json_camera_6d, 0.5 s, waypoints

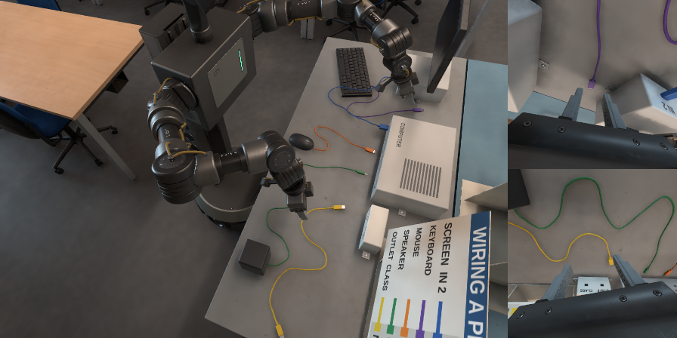R 156 110 948, 35 50 79, 6 -85 52, 75. L 621 -283 1212, 57 45 68, 6 -85 52, 36. Base. Camera 1868, -10 -52 -85
{"right": {"position": [0.156, 0.110, 0.948], "rotation": [-0.935, 0.137, 0.326, 0.056, -0.853, 0.518], "gripper": 0.075}, "left": {"position": [0.621, -0.283, 1.212], "rotation": [-0.818, 0.258, 0.514, 0.057, -0.854, 0.518], "gripper": 0.036}, "base": [0.000, 0.000, 0.000]}

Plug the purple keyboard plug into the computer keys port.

{"right": {"position": [0.156, 0.110, 0.948], "rotation": [-0.935, 0.137, 0.326, 0.056, -0.853, 0.518], "gripper": 0.074}, "left": {"position": [0.635, -0.268, 1.236], "rotation": [-0.814, 0.262, 0.518, 0.056, -0.853, 0.519], "gripper": 0.036}, "base": [0.000, 0.000, 0.000]}
